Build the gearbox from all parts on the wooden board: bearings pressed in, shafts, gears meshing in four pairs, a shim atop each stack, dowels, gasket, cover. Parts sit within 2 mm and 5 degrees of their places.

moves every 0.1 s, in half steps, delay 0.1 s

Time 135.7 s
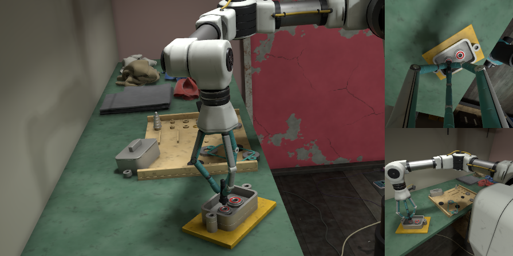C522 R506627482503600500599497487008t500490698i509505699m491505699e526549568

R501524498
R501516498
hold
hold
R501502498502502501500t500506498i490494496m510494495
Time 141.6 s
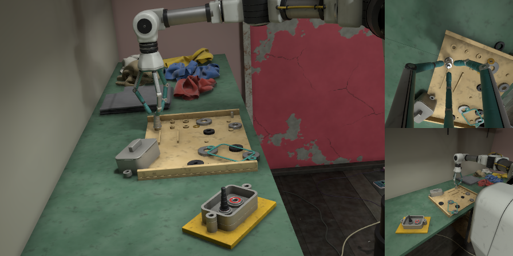C522 R459632630500600500599500484030t500478700i519511699m482511699e549552631

hold
hold
hold
hold
Rt500505500i496498500m504498500
R502496497
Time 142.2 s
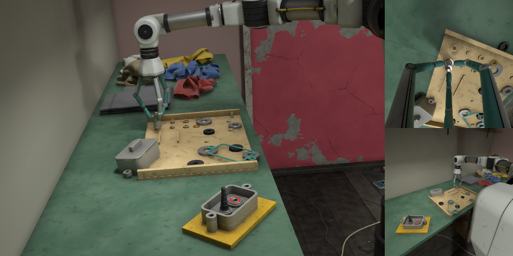C522 R459634630500600500599500484029t500479700i518510699m482510699e549553631

Rt500505500i496498500m504498500
Rt500505500i496498500m504498500
Rt500505500i496498500m504498500
Rt500505500i496498500m504498500
Rt500502500i499500500m500499500
Rt500505498i494497498m506496498
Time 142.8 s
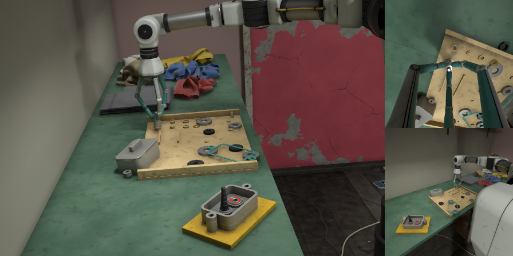C522 R459634630500600500599500484016t500486700i513508700m487508700e549553631

Rt500509496i489493495m511493495
Rt500512495i486491494m515491494
R504488498
R505474496
R511460479
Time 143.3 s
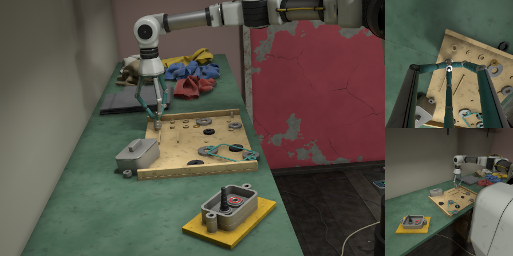C522 R459633630500600500599500484014t500488699i512507699m488507699e549553631

R521456447
R535456414
R547462388
R553466375
R555472367e506486506
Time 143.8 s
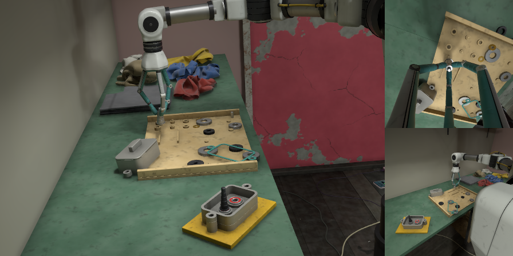C522 R465626613499600501599501484014t500488699i512507699m488507699e553549636

R555476364498498499500e497486498
R556480363
R556480363
R557482364
R557482364
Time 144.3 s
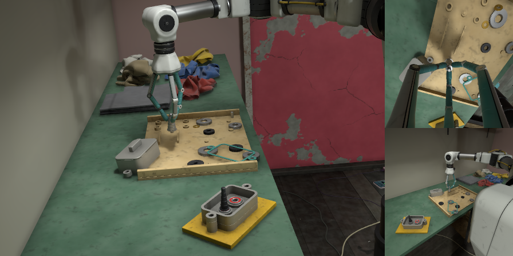C522 R477622583499600500599501485014t500488699i512507699m488507699e551546634

R557484364499498497500
R556486363
R556486363
R556486363
R557488364
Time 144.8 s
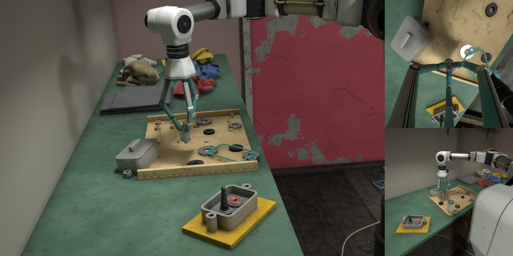C522 R487620558500600500599500485014t500488699i512507699m488507699e544545625

R557488364500498500500e461492435
R557490364e461490431
R556492363
R556494363
R556496363
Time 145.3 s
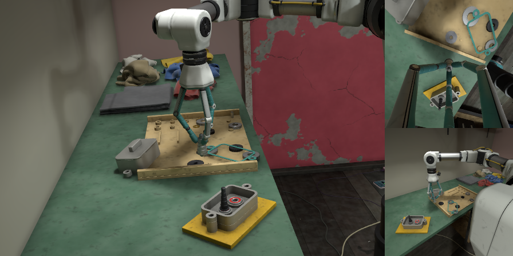C522 R498618529500600501599500486014t500488699i512507699m488507699e535543609

R556496363
R557498364498498499500t500510497m514492494
R556502365
R554508373
R547514388
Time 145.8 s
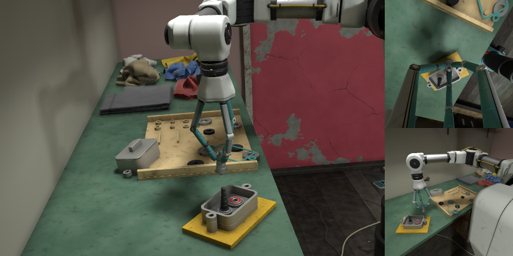C522 R509619502501600500599499487014t500487699i512507699m489507699e528544588

R536520416
R521524452499500502500
R510520480
R503512495
hold
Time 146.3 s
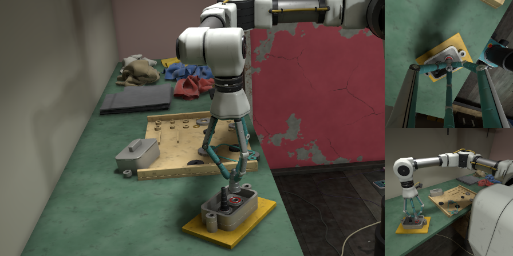C522 R513623491500600500599500487014t500487699i512507699m489507699e527546578

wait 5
R501498498
hold
hold
R501512498
R501526498503500499500
R502534497
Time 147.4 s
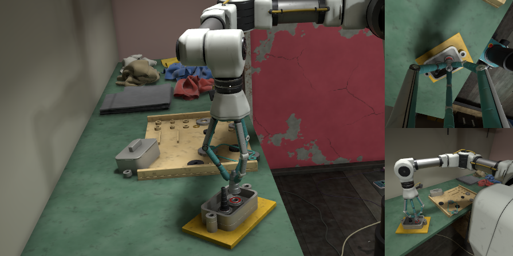C522 R513624491500600500599500487014t500487699i512507699m489507699e527547578

R502530497502500497500
R502518497501500498500
hold
hold
R501502498t500507498i489494496m510493496
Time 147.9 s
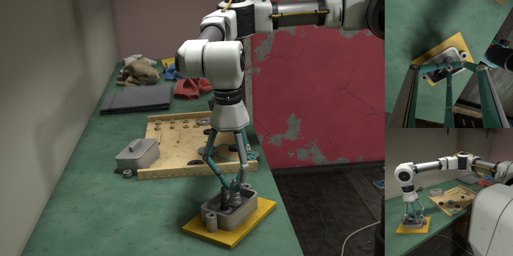C522 R513629491501600501599499487014t500487699i512507699m488508699e527549577

R501502498500502500500t500502499i496498499m503498499
R501502498500500500500t500499500i501500500m499500500
R501500498t500499500i501501500m499501500
R501498498t500498500i502501500m499501500
R501492498t500498500i502501500m498501500
R503476499t500494500i505502500m495503500
R502462501t500489500i509505500m490505500
R500450514500496500500m492504500
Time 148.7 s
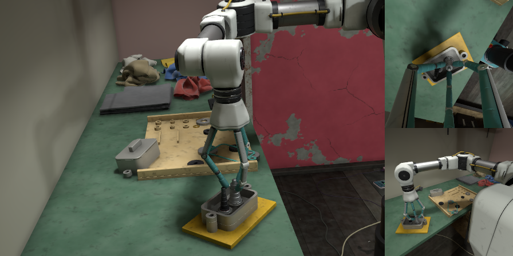C522 R513627491502600501599499487029t500479699i519510699m482511699e527548578

R498448534500494500500t500494500
R494456570498488499500
R493468602497484501500m499500500
R489482626496478500500
R489490635496476500500
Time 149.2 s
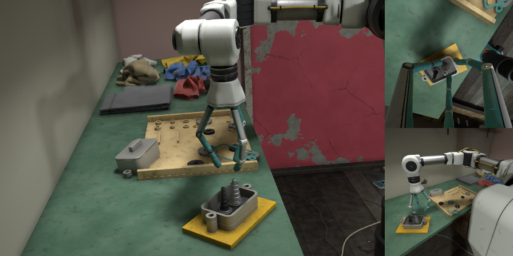C522 R512619506501600499600499496041t500473699i524513699m477513699e529545593

R489496637497476498500e544500629
R489498637497476498500
R489500637497476498500
R489504637497476498500
R489506637498476499500
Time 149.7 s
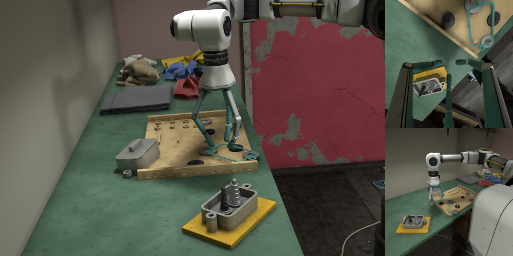C522 R509619534502600496599498513041t500473699i524513699m477513699e540546620

R489508637497476501500
R489508637497476501500
R489508637496476500500
R489510637497476498500e581508582
R489510637497476498500
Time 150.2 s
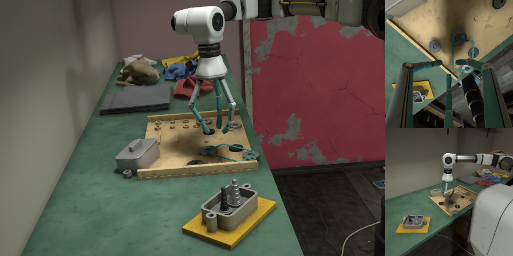C522 R507621563504600493595499530041t500473699i524513699m477513699e557548640

R489512637498476499500
R487512636497476501500
R487512636497476501500
R489514637497476501500
R489514637496476500500
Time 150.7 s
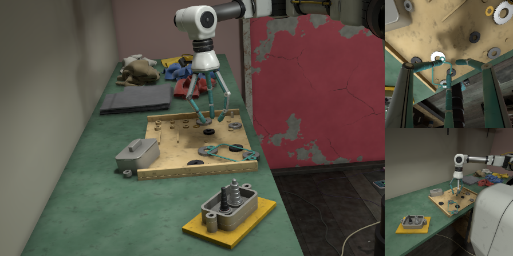C522 R504624592505599491589499546041t500473699i524513699m477513699e572550651

R490514636496474500500
R490516636496474500500e548502525
R490516636497476501500
R489518637497476501500
R487518636497476501500
